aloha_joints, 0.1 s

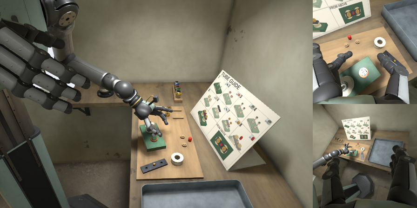R joints 95 58 -55 137 -64 11 -139, 440 -47 571, 35 71 -61, 82 -55 -17, 126, tips 0 -75 145, 23 74 147, 0 74 147, -23 74 147. L joints -41 20 11 126 -5 -37 118, 411 376 119, 75 12 -64, 15 -99 -1, 62, tips 0 41 145, 23 -102 130, 0 -39 147, -23 -102 130. Torso joints 925. Base. Camera 707 -227 695, -40 73 -56, 87 49 3
[-0.722, 0.345, 0.198, 2.199, -0.094, -0.654, 2.058, 0.49, 0.000, 0.041, 0.145, 0.023, -0.102, 0.130, 0.000, -0.039, 0.147, -0.023, -0.102, 0.130, 1.659, 1.005, -0.957, 2.387, -1.121, 0.194, -2.420, 1.00, 0.000, -0.075, 0.145, 0.023, 0.074, 0.147, 0.000, 0.074, 0.147, -0.023, 0.074, 0.147, 0.925, 0.000, 0.000, 0.000]

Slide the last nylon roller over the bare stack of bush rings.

[-0.571, 0.300, 0.109, 2.151, -0.022, -0.748, 1.968, 0.49, 0.000, 0.041, 0.145, 0.023, -0.103, 0.129, 0.000, -0.039, 0.147, -0.023, -0.102, 0.129, 1.660, 1.006, -0.955, 2.389, -1.121, 0.195, -2.417, 1.00, 0.000, -0.075, 0.145, 0.023, 0.074, 0.147, 0.000, 0.074, 0.147, -0.023, 0.074, 0.147, 0.925, 0.000, 0.000, 0.000]
